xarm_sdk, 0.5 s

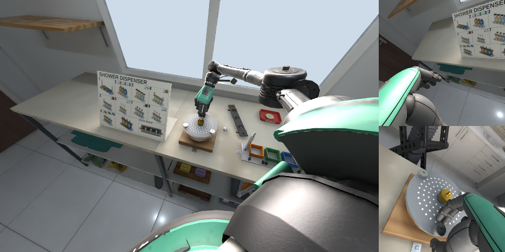R 479 -396 109, 1 -1 -100, -46 89 -1, 32, tips 15 23 124, 23 70 125, 7 70 126, -10 40 66, -22 39 59. L 381 196 391, 0 0 -100, -100 0 0, 96, tips 15 12 123, 21 -106 124, 4 -106 125, -13 -107 122, -28 -104 102. Base. Head -32 45. Camera 83 -43 553, 58 -37 -73, -53 -85 2
right.set_servo_cartesian([479.4, -396.4, 108.8, -179.4, 0.3, -152.7])
right.set_gripper_position(281)
right.move_thumb(15.0, 23.4, 124.1)
right.move_index(23.3, 69.9, 125.3)
right.move_middle(6.5, 70.4, 125.6)
right.move_ring(-9.5, 40.4, 66.1)
right.move_little(-21.5, 39.1, 59.2)
left.set_servo_cartesian([380.6, 196.0, 391.2, -179.9, 0.0, -90.0])
left.set_gripper_position(850)
left.move_thumb(15.1, 12.0, 123.1)
left.move_index(21.1, -105.7, 124.2)
left.move_middle(4.0, -106.2, 125.3)
left.move_ring(-12.5, -106.9, 121.6)
left.move_little(-28.1, -104.4, 102.2)
base.move(0.0, 0.0, 0.0)
head.move(-31.9, 45.0)

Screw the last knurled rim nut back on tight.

right.set_servo_cartesian([481.1, -397.1, 111.1, -179.5, -0.8, -104.4])
right.set_gripper_position(284)
right.move_thumb(14.8, 23.6, 124.1)
right.move_middle(6.5, 71.4, 125.6)
right.move_ring(-9.5, 40.4, 66.3)
right.move_little(-21.6, 38.9, 58.5)
left.set_servo_cartesian([380.4, 196.3, 391.1, -180.0, 0.0, -90.0])
